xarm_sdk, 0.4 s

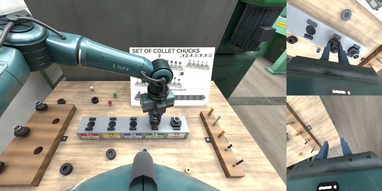R 281 -479 168, 0 -1 -100, -25 -97 1, 39. L 399 -48 109, 0 0 -100, 26 -97 0, 24. Base. Head 0 44. Camera 112 0 506, 72 0 -69, 0 -100 0
right.set_servo_cartesian([280.8, -478.6, 168.2, 179.7, 0.0, -14.2])
right.set_gripper_position(298)
left.set_servo_cartesian([399.4, -47.9, 108.8, 180.0, 0.2, 15.1])
left.set_gripper_position(187)
base.move(0.0, 0.0, 0.0)
head.move(0.0, 44.0)

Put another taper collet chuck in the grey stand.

right.set_servo_cartesian([280.7, -478.6, 168.5, 179.7, 0.0, -14.2])
left.set_servo_cartesian([399.2, -47.7, 90.5, 179.8, 0.1, 15.1])
left.set_gripper_position(102)
base.move(-0.2, 0.1, 0.0)
